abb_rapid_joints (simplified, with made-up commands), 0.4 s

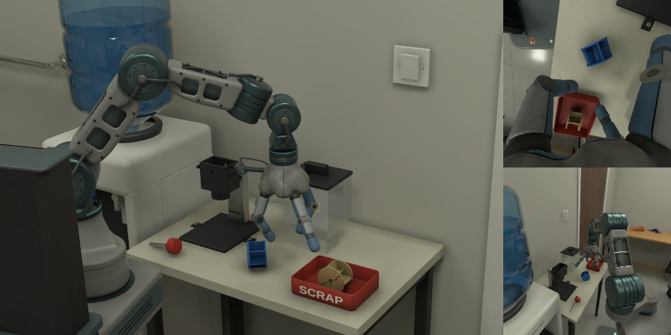R joints -40 106 31 87 0 62 -22, 364 -293 890, 0 0 -100, 71 -70 1, 50, tips 0 -35 158, 124 0 138, 0 34 157, -124 0 138. Torso joints 536. Camera -1155 -788 1659, 87 33 -36, 34 -94 -4
MoveAbsJ [-40.1,106.4,30.9,87.0,-0.3,61.7,-21.6], v10, fine, tool0;
g_MoveTo 49.9;
Set_thumb [0.0,-34.7,157.7];
Set_index [123.9,0.0,138.2];
Set_middle [0.0,34.2,157.4];
Set_ring [-124.2,0.0,138.0];
Set_torso [535.6];

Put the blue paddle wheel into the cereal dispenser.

MoveAbsJ [-50.2,108.3,27.7,95.1,0.2,57.2,4.9], v200, fine, tool0;
g_MoveTo 50.7;
Set_thumb [0.0,-35.0,157.8];
Set_index [124.3,0.0,137.8];
Set_middle [0.0,34.8,157.6];
Set_ring [-124.4,0.0,138.4];
